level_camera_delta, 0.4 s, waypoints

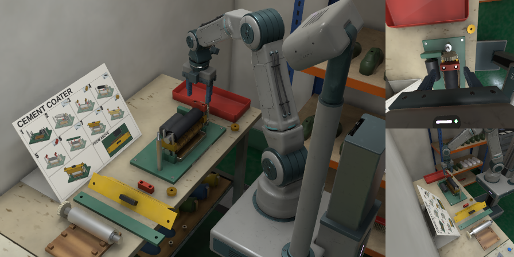R 28 1027 1483, 0 100 0, 83 0 -55, 68. Base. Camera 1208, 0 62 78, 100 -1 0

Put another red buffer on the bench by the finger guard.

R501541500500500500500 B500500500
